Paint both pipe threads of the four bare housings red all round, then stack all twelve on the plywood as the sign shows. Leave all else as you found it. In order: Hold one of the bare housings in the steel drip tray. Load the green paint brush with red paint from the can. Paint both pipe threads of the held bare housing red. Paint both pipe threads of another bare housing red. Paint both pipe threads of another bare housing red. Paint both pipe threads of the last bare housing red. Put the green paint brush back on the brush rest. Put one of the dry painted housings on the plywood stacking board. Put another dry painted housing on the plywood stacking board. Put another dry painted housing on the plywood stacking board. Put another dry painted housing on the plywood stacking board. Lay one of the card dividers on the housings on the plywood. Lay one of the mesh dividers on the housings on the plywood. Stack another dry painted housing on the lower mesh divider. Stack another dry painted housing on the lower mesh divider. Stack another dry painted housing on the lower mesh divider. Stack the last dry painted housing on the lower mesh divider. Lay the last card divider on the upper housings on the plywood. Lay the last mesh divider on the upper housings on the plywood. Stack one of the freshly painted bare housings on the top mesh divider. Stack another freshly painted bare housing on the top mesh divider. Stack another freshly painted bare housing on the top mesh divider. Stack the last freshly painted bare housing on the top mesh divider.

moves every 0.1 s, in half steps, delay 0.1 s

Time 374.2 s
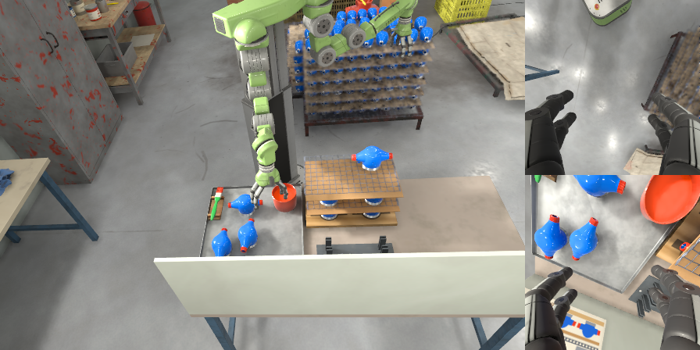C547 R468790478494598479593513535112t519436646i518564647m482564647r482437647e470760562 L657764700500600499480501598111t518564647i518436646m482436647r482564647e588724676

R399536473495526504500
R401538475495526504500
R401540475494526505500
R402544477494526505500
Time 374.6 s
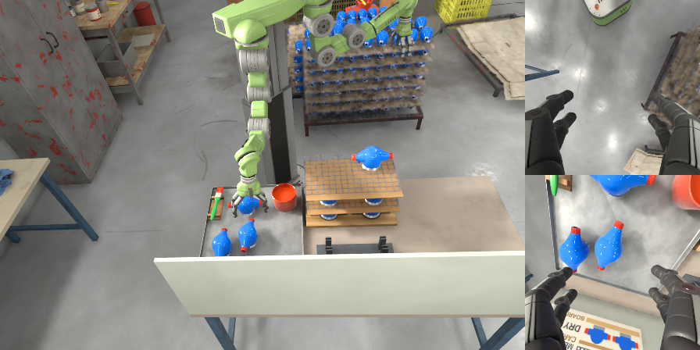C547 R445799472487597478598516514112t519436646i518564647m482564647r482437647e464762558 L657764700500600499480501598111t518564647i518436646m482436647r482564647e588724676

R405548477495524504500
R409552479495524504500
R420554480495522504500
R437552483495518504500
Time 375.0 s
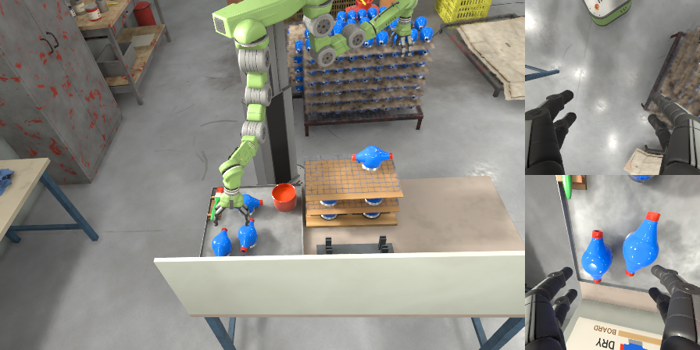C547 R426810467481596478598518497112t519436646i518564647m482564647r482437647e459763554 L657764700500600499480501598111t518564647i518436646m482436647r482564647e588724675

R456546485497510502500
R474540489
R488528494
R496512498498500501500
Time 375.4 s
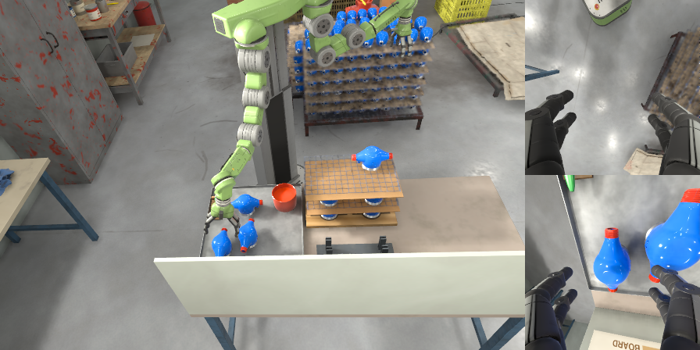C547 R419818465480595478598519492112t519436646i518564647m482564647r482437647e456762552 L657764700500600499480501598111t518564647i518436646m482436647r482564647e588724675

hold
hold
R498500501
hold
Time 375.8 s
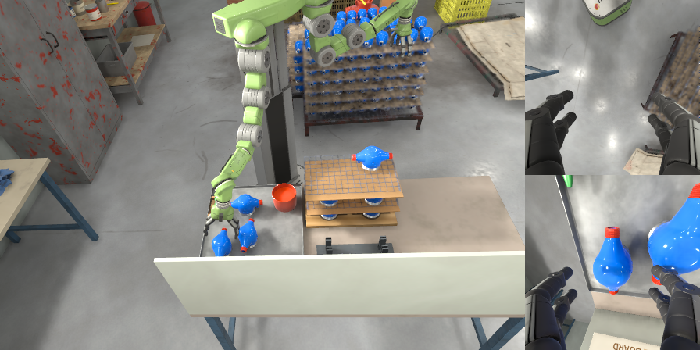C547 R419819464479595477598519492112t519436646i518564647m482564647r482437647e456763552 L657764700500600499480501598111t518564647i518436646m482436647r482564647e588725675

hold
hold
hold
R501500502
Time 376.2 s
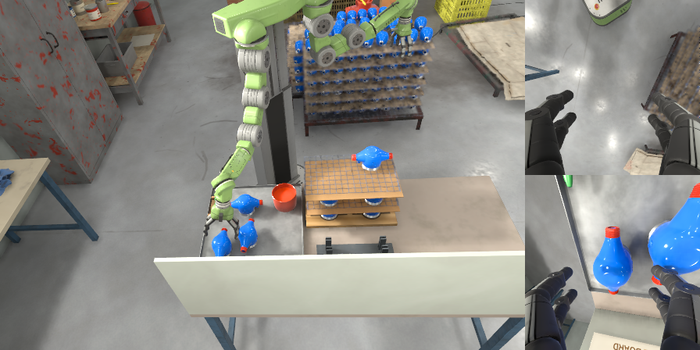C547 R419819464479595477598519492112t519436646i518564647m482564647r482437647e456763552 L657764700500600499480501598111t518564647i518436646m482436647r482564647e588725675

hold
R501500502
hold
hold
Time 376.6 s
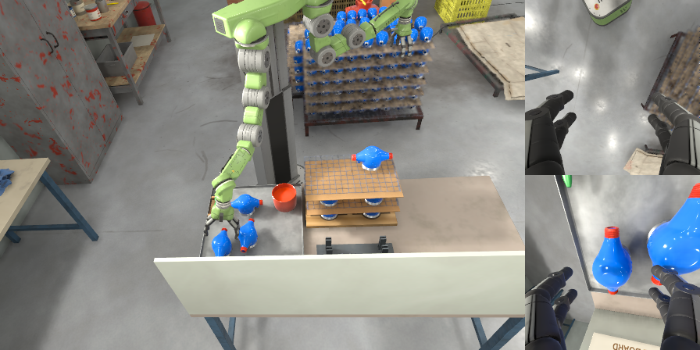C547 R420819464479595477598519492112t519436646i518564647m482564647r482437647e457763552 L657764700500600499480501598111t518564647i518436646m482436647r482564647e588725675

R496510498t499505500i500498500m500497500r500502500
R494524495t499510500i500492500m500492500r500507500
R491542492t500513500i500489500m500488500r500511500
R487554490500502497500i500489500m500488500r500511500
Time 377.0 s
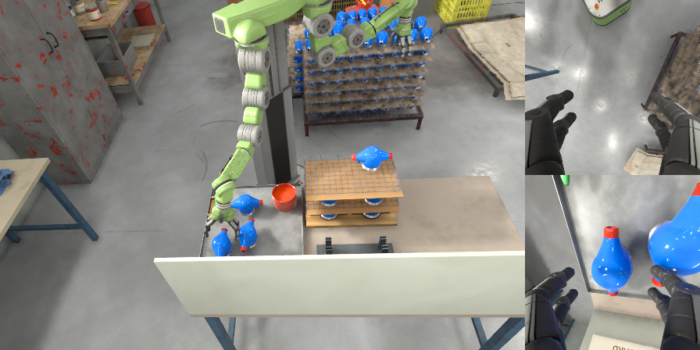C547 R419824463479595477598519492096t518445646i518557647m482557647r482443647e456762550 L657764700500600499480501598111t518564647i518436646m482436647r482564647e588725675

R486560488t500505500i500489500m500488500r500511500
R486556488t500503500i500489500m500488500r500511500
R491544492498500501500t500504500i500488500m500489500r500511500
R494528495t500506500i500495500m500495500r500499500
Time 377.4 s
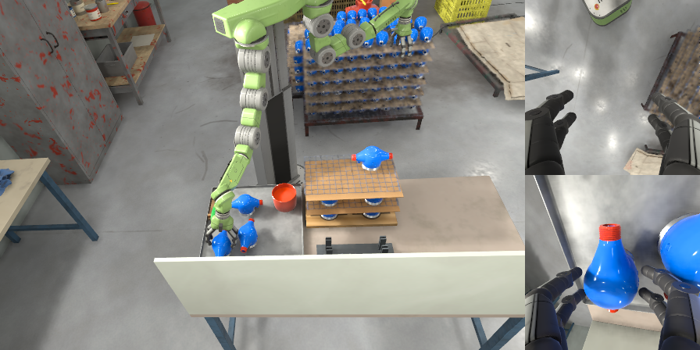C547 R416835460480595478598518491078t519451646i518545647m482544647r482454647e454761546 L657764700500600499480501598111t518564647i518436646m482436647r482564647e588724675

R497514500t500508500i500501500m500501500
Rt500509500m500501500
R498502501t500510500i500478498m500479498r500522498
Rt500523496i500456489m500457488r500543490
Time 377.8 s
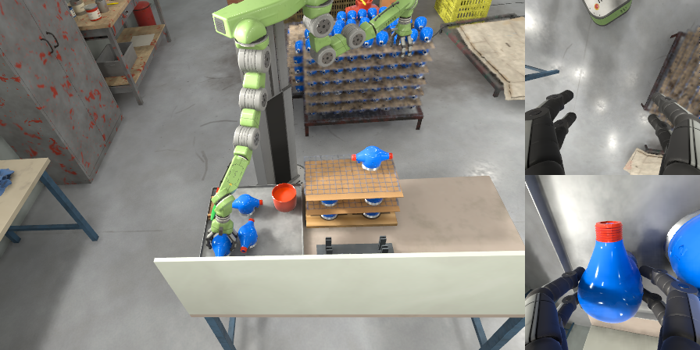C547 R416837460480595477598519491075t519456647i518547647m482545647r482452647e453760545 L657764700500600499480501598111t518564647i518436646m482436647r482564647e588725675

Rt500535491i500443478m500443477r500555480
Ri500445479m500446478r500555481
Ri500447480m500447479
Rt499535491
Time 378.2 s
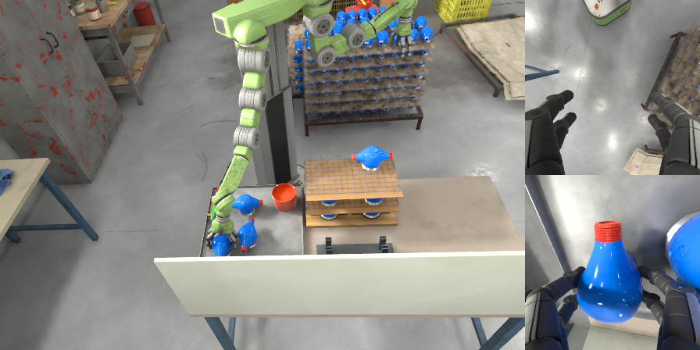C547 R416837460480595478598518491070t519456646i518543646m482541646r482455647e453760545 L657764700500600499480501598111t518564647i518436646m482436647r482564647e588725675

hold
hold
R498482501
R501462502
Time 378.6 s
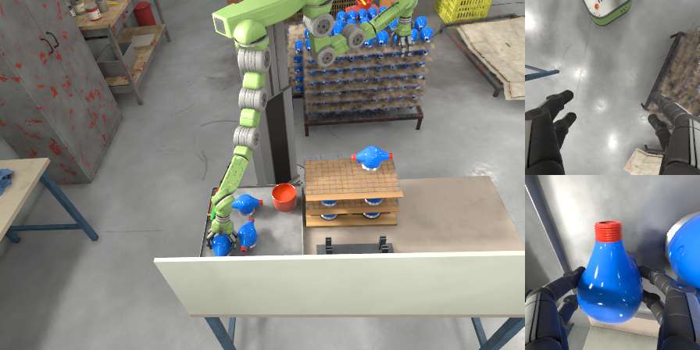C547 R416837461480596478598518491070t519456646i518543646m482541646r482455647e453760545 L657764700500600499480501598111t518564647i518436646m482436647r482564647e588725675

R507436500498498501500
R521418504498494501500
R539410508498486501500
R555410513500480500500
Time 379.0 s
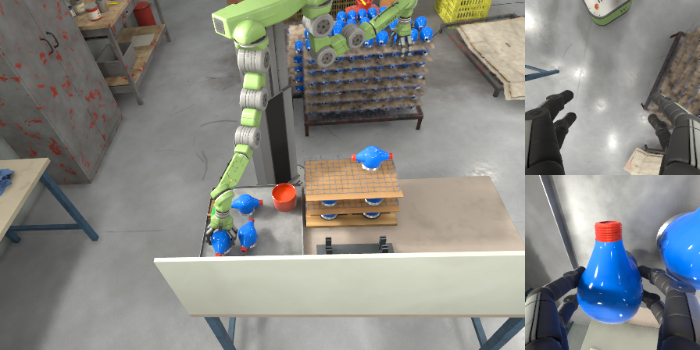C547 R420823461481595477598519495070t519456646i518543646m482541646r482455647e456762550 L657764700500600500480501598111t518564647i518436646m482436647r482564647e588725675

R571416517500476500500
R581420517500474500500
R589426518500474500500
R593430520500474500500
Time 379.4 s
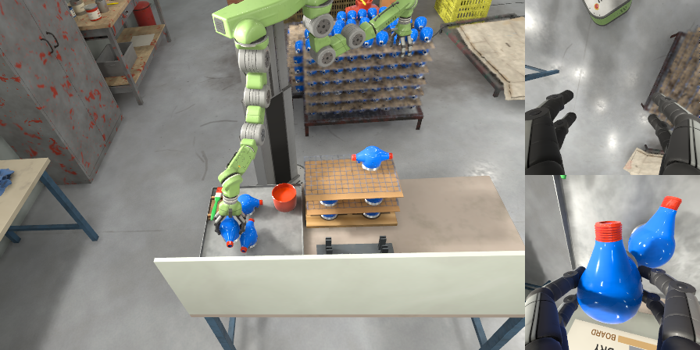C547 R434810464484595474598519511070t519456646i518543646m482541646r482455647e462763555 L657764700500600499480501598111t518564647i518436646m482436647r482564647e588725675

R597436522500474500500
R599438521499472498500
R599442521499472498500
R600446522500472500500
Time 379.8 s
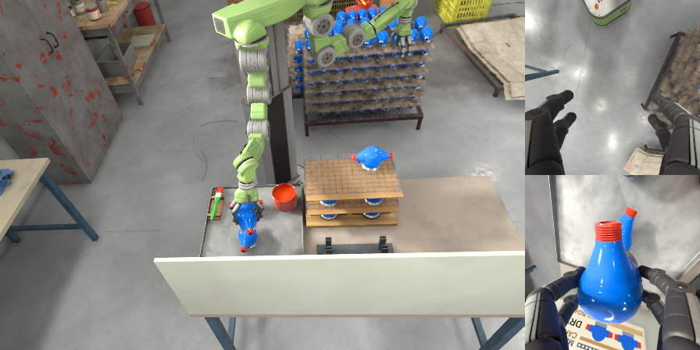C547 R457796469490595471593519531070t519456646i518543646m482541646r482455647e468763560 L657764700500600499480501598111t518564647i518436646m482436647r482564647e588725675

R603450523500472500500
R604452521500472497500
R605452523500472497500
R604454524500472500500
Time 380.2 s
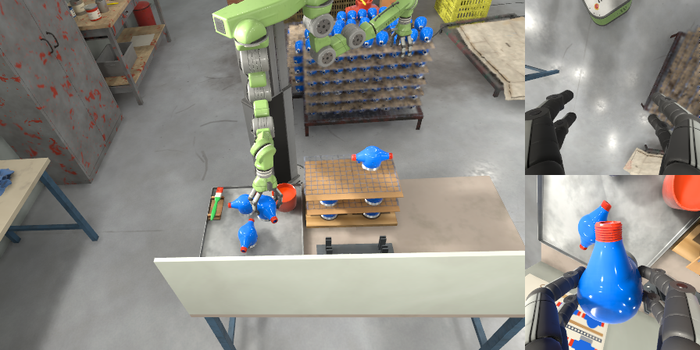C547 R479788474496595470585519549070t519456646i518543646m482541646r482455647e474761562 L657764700500600499480501598111t518564647i518436646m482436647r482564647e588725675

R604458524500472500500
R605458523499472498500
R605462523500472497500
R604464524502472499500
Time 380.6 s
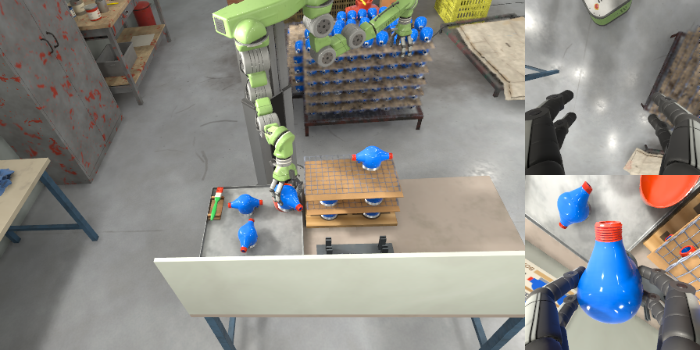C547 R498781478501595469575520563070t519456646i518543646m482541646r482455647e480758562 L657764700500600499480501598111t518564647i518436646m482436647r482564647e588725675

R604464524500472500500
R605466523499472498500
R605470523499472498500
R604472524500472497500
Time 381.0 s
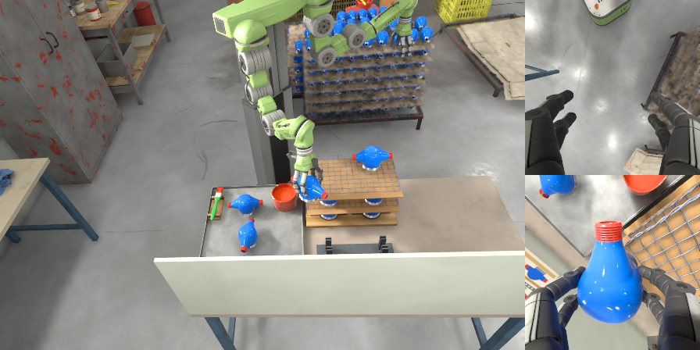C547 R521775482507595470561520576070t519456646i518543646m482541646r482455647e488754560 L657764700500600499480501598111t518564647i518436646m482436647r482564647e588725675

R605472526500472497500
R605474526499470498500
R607476525499470498500
R607478525499470498500
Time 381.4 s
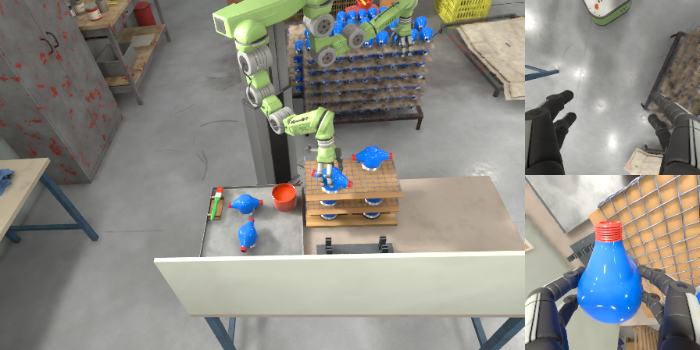C547 R546770488513595473542520589070t519456646i518543646m482541646r482455647e497750558 L657764700500600499480501598111t518564647i518436646m482436647r482564647e588725676

R605482523499470498500
R604488524502470499500
R603494523500468497500
R600500522499468498500
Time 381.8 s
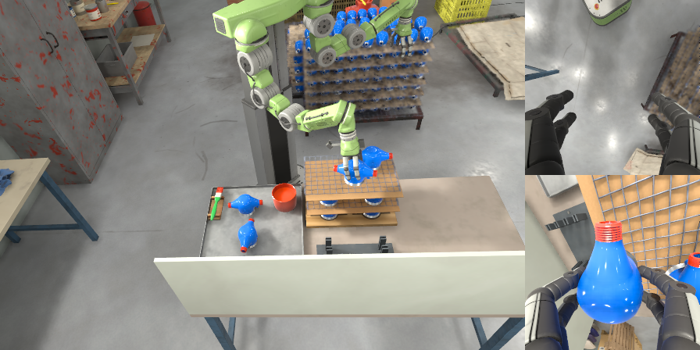C547 R567769492518595476524519595070t519456646i518543646m482541646r482455647e509745555 L657764700500600499480501598111t518564647i518436646m482436647r482564647e588725676

R582508518499472498500
R558514514499478498500
R533520507500486497500
R515522504
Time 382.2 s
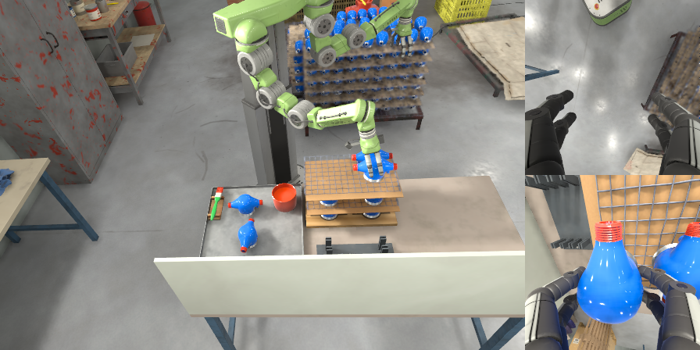C547 R583772496522595480506519598070t519456646i518543646m482541646r482455647e515743554 L658765700500600499480501598111t518564647i518436646m482436647r482564647e588725676

R501512502
hold
hold
R496496501499500498500
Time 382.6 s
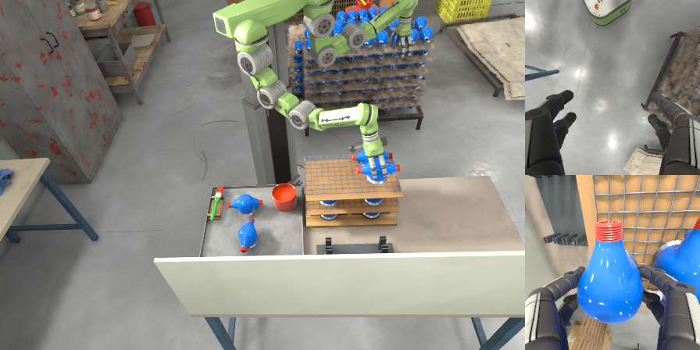C547 R585775496523595480505519598070t519456646i518543646m482541646r482455647e515744555 L657764700500600499480501598111t518564647i518436646m482436647r482564647e588725676

hold
hold
hold
hold
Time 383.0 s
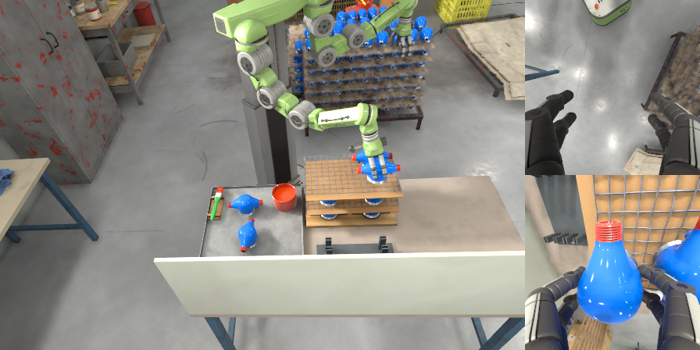C547 R585775496524595480505519598070t519456646i518543646m482541646r482455647e515744555 L657764700500600499480501598111t518564647i518436646m482436647r482564647e588724676

R494494499
R493492500
hold
Ri501446480m501447480r501554481
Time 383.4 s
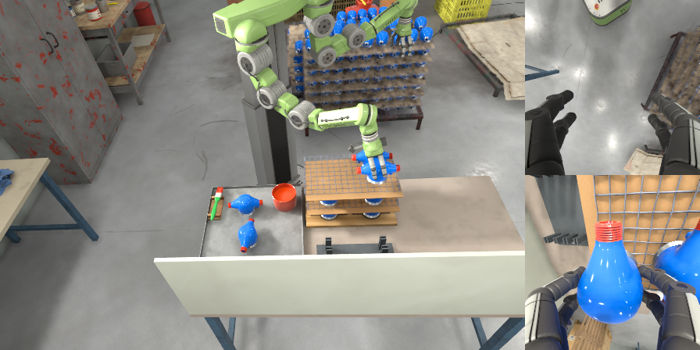C547 R584775496524595480505519598070t519456646i518543646m482541646r482455647e515744555 L657764700500600499480501598111t518564647i518436646m482436647r482564647e588725676

hold
Ri501447480m501447480r501554481
R496502501i501447480m501447480r501554481
R497514502i501447480m501447480r501554481
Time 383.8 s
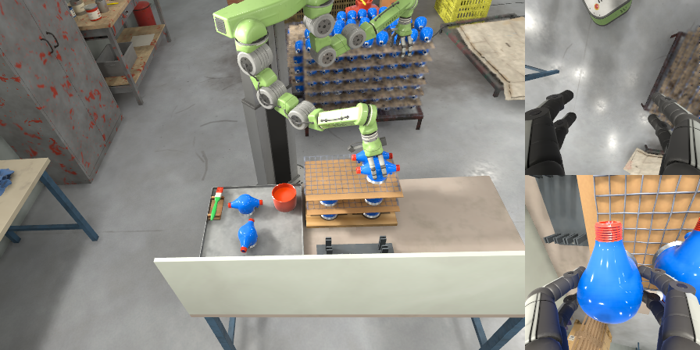C547 R584775496524595480505519598070t519456646i518543646m482541646r482455647e515745555 L657764700500600499480501598111t518564647i518436646m482436647r482564647e588724676

R495526504500502500500i501446480m501447480r501554481
R495536504i501446480m501447480r501554481
R497534502i501446480m501447480r501554481
R497526502500500500500i501447480m501447480r501554481
